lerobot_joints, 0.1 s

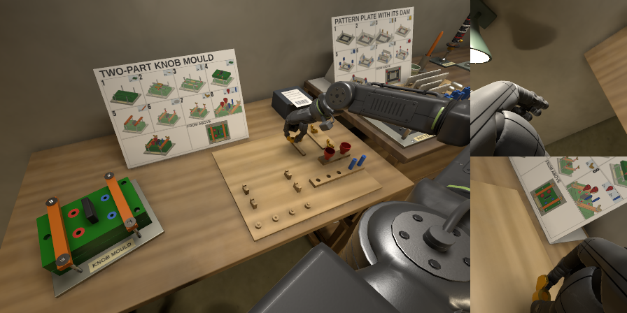R joints 84 100 -97 98 106 -43 -29, 415 -519 78, 0 -1 -100, 95 30 0, 5, tips 13 27 105, 13 52 105, 5 37 57, -8 34 51, -18 33 46. L joints -7 118 26 109 104 -64 33, 476 342 345, 0 0 -100, -100 0 0, 81, tips 13 10 103, 18 -89 104, 3 -90 105, -11 -90 102, -24 -88 86. Torso joints 662. Base. Head -38 46. Camera 115 -51 534, 55 -43 -72, -62 -78 0
{"right_j1.pos": 83.8, "right_j2.pos": 100.5, "right_j3.pos": -97.0, "right_j4.pos": 98.2, "right_j5.pos": 105.8, "right_j6.pos": -42.7, "right_j7.pos": -28.6, "right_grip.pos": 6, "right_thumb_x.pos": 12.7, "right_thumb_y.pos": 26.8, "right_thumb_z.pos": 104.6, "right_index_x.pos": 13.3, "right_index_y.pos": 51.8, "right_index_z.pos": 105.4, "right_middle_x.pos": 5.5, "right_middle_y.pos": 36.8, "right_middle_z.pos": 56.7, "right_ring_x.pos": -8.1, "right_ring_y.pos": 34.3, "right_ring_z.pos": 50.8, "right_little_x.pos": -17.8, "right_little_y.pos": 33.3, "right_little_z.pos": 46.0, "left_j1.pos": -6.9, "left_j2.pos": 118.5, "left_j3.pos": 26.1, "left_j4.pos": 109.0, "left_j5.pos": 103.7, "left_j6.pos": -64.2, "left_j7.pos": 32.6, "left_grip.pos": 100, "left_thumb_x.pos": 12.6, "left_thumb_y.pos": 10.3, "left_thumb_z.pos": 103.3, "left_index_x.pos": 17.7, "left_index_y.pos": -89.0, "left_index_z.pos": 104.3, "left_middle_x.pos": 3.4, "left_middle_y.pos": -89.5, "left_middle_z.pos": 105.2, "left_ring_x.pos": -10.6, "left_ring_y.pos": -90.1, "left_ring_z.pos": 102.1, "left_little_x.pos": -23.7, "left_little_y.pos": -87.9, "left_little_z.pos": 85.7, "t1.pos": 661.9, "forward.pos": 0.0, "left.pos": 0.0, "turn_left.pos": 0.0, "pan.pos": -38.3, "tilt.pos": 45.7}

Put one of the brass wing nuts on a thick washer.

{"right_j1.pos": 82.0, "right_j2.pos": 96.1, "right_j3.pos": -93.4, "right_j4.pos": 108.8, "right_j5.pos": 93.6, "right_j6.pos": -42.0, "right_j7.pos": -11.0, "right_grip.pos": 0, "right_thumb_x.pos": 13.4, "right_thumb_y.pos": 32.8, "right_thumb_z.pos": 103.4, "right_index_x.pos": 14.0, "right_index_y.pos": 46.8, "right_index_z.pos": 104.0, "right_middle_x.pos": 5.4, "right_middle_y.pos": 36.7, "right_middle_z.pos": 56.2, "right_ring_x.pos": -8.1, "right_ring_y.pos": 34.6, "right_ring_z.pos": 50.5, "right_little_x.pos": -17.5, "right_little_y.pos": 34.0, "right_little_z.pos": 45.9, "left_j1.pos": -6.8, "left_j2.pos": 118.5, "left_j3.pos": 26.1, "left_j4.pos": 109.0, "left_j5.pos": 103.7, "left_j6.pos": -64.2, "left_j7.pos": 32.6, "left_grip.pos": 100, "left_thumb_x.pos": 12.6, "left_thumb_y.pos": 10.3, "left_thumb_z.pos": 103.3, "left_index_x.pos": 17.7, "left_index_y.pos": -89.0, "left_index_z.pos": 104.3, "left_middle_x.pos": 3.4, "left_middle_y.pos": -89.5, "left_middle_z.pos": 105.2, "left_ring_x.pos": -10.6, "left_ring_y.pos": -90.1, "left_ring_z.pos": 102.1, "left_little_x.pos": -23.7, "left_little_y.pos": -87.9, "left_little_z.pos": 85.7, "t1.pos": 661.9, "forward.pos": 0.0, "left.pos": 0.0, "turn_left.pos": 0.0, "pan.pos": -38.3, "tilt.pos": 45.7}
